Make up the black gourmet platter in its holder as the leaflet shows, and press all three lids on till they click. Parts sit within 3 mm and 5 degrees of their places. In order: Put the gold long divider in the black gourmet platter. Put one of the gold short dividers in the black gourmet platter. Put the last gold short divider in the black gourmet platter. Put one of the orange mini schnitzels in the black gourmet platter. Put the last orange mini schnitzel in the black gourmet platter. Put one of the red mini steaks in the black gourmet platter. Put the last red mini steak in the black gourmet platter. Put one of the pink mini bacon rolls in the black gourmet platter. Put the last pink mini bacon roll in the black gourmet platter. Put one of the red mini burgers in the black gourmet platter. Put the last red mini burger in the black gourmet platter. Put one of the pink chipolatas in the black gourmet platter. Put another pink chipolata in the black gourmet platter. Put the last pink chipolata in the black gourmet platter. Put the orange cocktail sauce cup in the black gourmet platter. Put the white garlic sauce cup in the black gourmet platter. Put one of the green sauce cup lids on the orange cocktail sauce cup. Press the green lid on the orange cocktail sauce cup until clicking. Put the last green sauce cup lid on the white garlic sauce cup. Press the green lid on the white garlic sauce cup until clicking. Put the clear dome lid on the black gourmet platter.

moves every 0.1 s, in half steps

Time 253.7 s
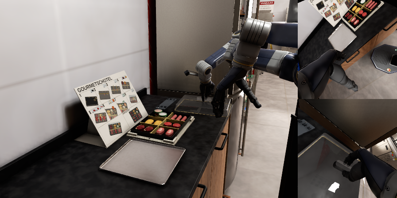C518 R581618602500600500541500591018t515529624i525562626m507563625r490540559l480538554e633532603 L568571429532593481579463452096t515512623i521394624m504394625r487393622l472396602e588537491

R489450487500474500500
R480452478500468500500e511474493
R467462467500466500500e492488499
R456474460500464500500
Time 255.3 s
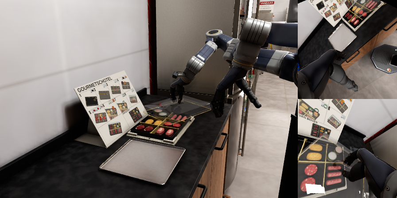C518 R534608560501600500441500580018t515529624i525562626m507563625r490540559l480538554e592532600 L568571429532593481579463452096t515512623i521394624m504394625r487393622l472396602e588537491

R441498443500464500500e452504482
R441496443500466502500e454506480
R443496447500468502500e458504480
R450500452500470500500e464504481
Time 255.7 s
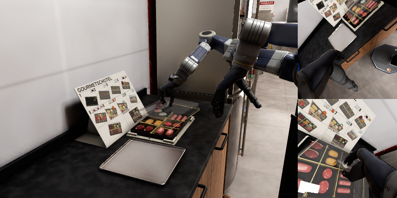C518 R522608550500600501424500565018t515529624i525562626m507563625r490540559l480538554e582533595 L568571429532593481579463452096t515512623i521394624m504394625r487393622l472396602e588537491

R463504463500474500500e475506486
R475510472498478502500e485510491
R486514483498484502500
R497512494500490500500
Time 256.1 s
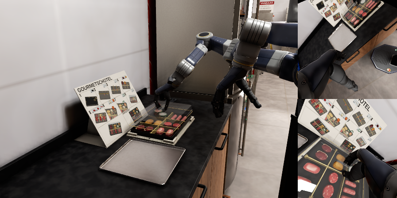C518 R515610544500600500414500551018t515529624i525562626m507563625r490540559l480538554e578534593 L568571429532593481579463452096t515512623i521394624m504394625r487393622l472396602e588537491

R502506498500494500500
hold
hold
hold
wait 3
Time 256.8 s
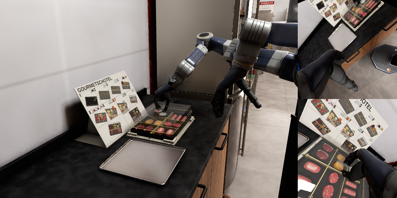C518 R515611544500600500412500548018t515529624i525562626m507563625r490540559l480538554e578535594 L568571429532593481579463452096t515512623i521394624m504394625r487393622l472396602e588537491

R502506498
R502514498
R502516498
R502512498
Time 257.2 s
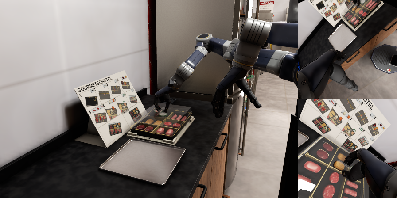C518 R515614544501600500412500548018t515529624i525562626m507563625r490540559l480538554e578537594 L568571429532593481579463452096t515512623i521394624m504394625r487393622l472396602e588537491

R502510500
R502508500
R502508498
R502506498
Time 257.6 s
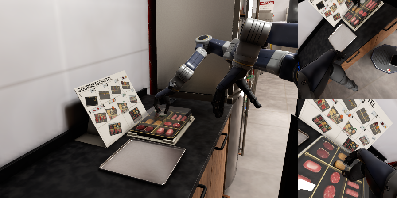C518 R515617544501600500412500548018t515529624i525562626m507563625r490540559l480538554e577539594 L568571429532593481579463452096t515512623i521394624m504394625r487393622l472396602e588537491

hold
hold
hold
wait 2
R502502498
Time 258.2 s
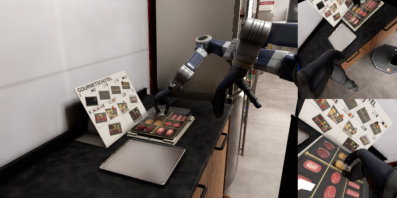C518 R514617544500600500412500548018t515529624i525562626m507563625r490540559l480538554e577539594 L568571429532593481579463452096t515512623i521394624m504394625r487393622l472396602e588537491

R502508498
R504512498
R504516498
R504520498e491506493
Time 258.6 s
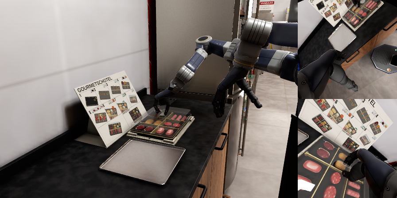C518 R514618544499600501412499548018t515529624i525561625m507562625r490540559l480538554e577540594 L569571429532593481579463452096t515512623i521394624m504394625r487393622l472396602e588537491

R504524498
R504526498
R504528498
hold
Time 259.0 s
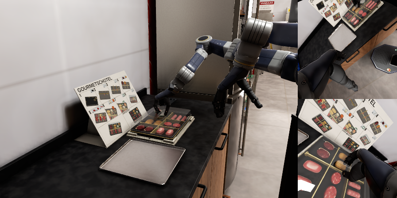C518 R514618544499600501413499548018t514529624i524561625m507562624r490540559l480538554e577540593 L569571428532593481579463452096t515512623i521394624m504394625r487393622l472396602e588537491

R504528500
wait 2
R504520498
R506512497
R504506498
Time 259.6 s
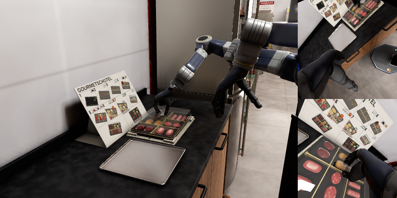C518 R514618544500600500413500548018t514528624i524561625m507562624r490540559l480538554e577540593 L568571429532593481579463452096t515512623i521394624m504394625r487393622l472396602e588537491

R504502498
R506500497
hold
hold
R504502498t502515496i499493498m499494498l500500501
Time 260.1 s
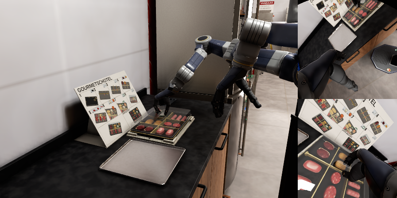C518 R514618544500600500412500548019t515528624i525561625m507562625r490540559l479538554e577539593 L568571429532593481579463452096t515512623i521394624m504394625r487393622l472396602e588537491

Rt500499500i500499500m500499500l500500501
Rt500499500i500501500m500501500l501500500
Rt500498500i500503500m500503500l500500499
Rt500497500i500504500m500504500
Rt500494500i500509500m500507500r500500502l500500501
